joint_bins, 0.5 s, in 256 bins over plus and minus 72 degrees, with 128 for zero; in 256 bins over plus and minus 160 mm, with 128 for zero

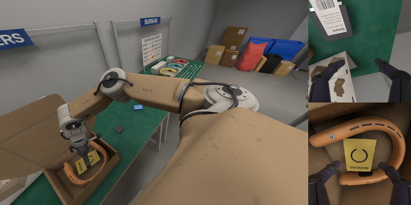R joints 88 -2 -121 61 -47 14 -5, 464 -37 58, 7 23 -97, -97 26 -1, 86, tips 0 -52 146, 0 51 147. L joints 111 48 -110 100 -73 -5 42, 483 362 225, 34 6 -94, 14 98 11, 67, tips 0 42 146, 0 -42 147. Torso joints 575. Base. Head -57 42. Camera 65 -67 631, 40 -62 -68, -83 -55 0

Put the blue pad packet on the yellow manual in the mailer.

146 149 136 164 113 117 156 180 128 126 128 128 128 128 127 128 128 128 128 128 128 136 128 128 128 128 128 128 130 128 128 128 128 128
